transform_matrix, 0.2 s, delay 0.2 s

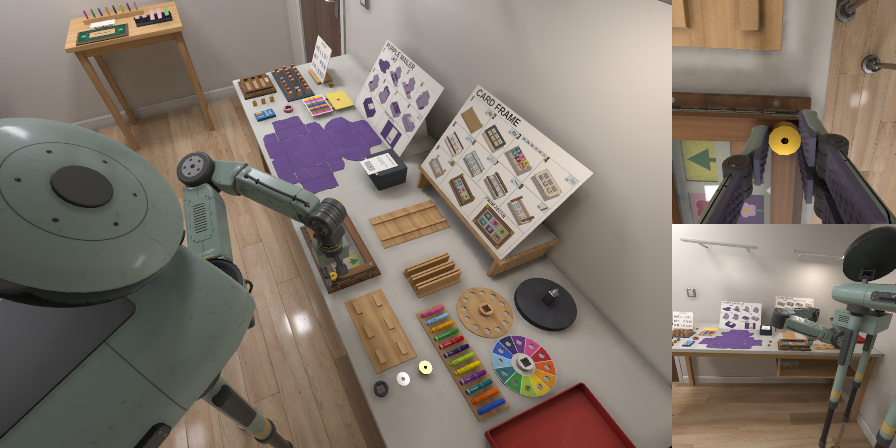R 503 -90 62, 0 0 -100, -84 54 0, 23. Base. Camera 92 -416 920, 51 38 -77, 55 -83 -4
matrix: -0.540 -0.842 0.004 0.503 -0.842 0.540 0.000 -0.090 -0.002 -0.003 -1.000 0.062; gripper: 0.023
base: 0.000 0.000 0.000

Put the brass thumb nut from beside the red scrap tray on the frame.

matrix: -0.998 -0.061 -0.002 0.503 -0.061 0.998 -0.002 -0.090 0.002 -0.002 -1.000 0.062; gripper: 0.017
